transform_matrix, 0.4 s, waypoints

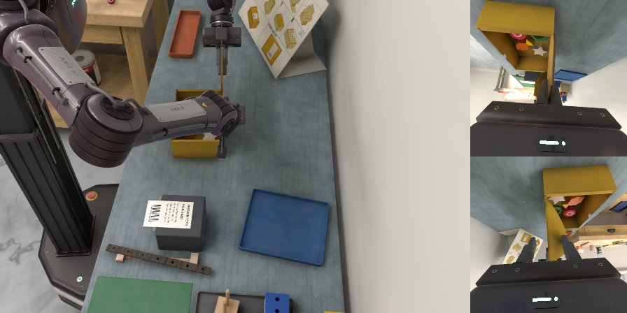R 458 -86 168, 3 77 -64, -100 3 -1, 51. L 470 81 172, -4 -76 -64, 100 -7 1, 3. Base. Camera 405 -955 1020, 7 64 -77, 100 -8 2
right matrix: -0.010 -1.000 0.027 0.458 -0.642 0.027 0.766 -0.086 -0.767 -0.010 -0.642 0.168; gripper: 0.051
left matrix: 0.051 0.998 -0.043 0.470 0.642 -0.066 -0.764 0.081 -0.765 0.012 -0.644 0.172; gripper: 0.003
base: 0.000 0.000 0.000

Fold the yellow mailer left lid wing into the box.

right matrix: -0.018 -0.999 0.030 0.459 -0.642 0.034 0.766 -0.085 -0.766 -0.005 -0.643 0.168; gripper: 0.011
left matrix: 0.043 0.998 -0.044 0.469 0.642 -0.061 -0.764 0.080 -0.765 0.005 -0.644 0.171; gripper: 0.000
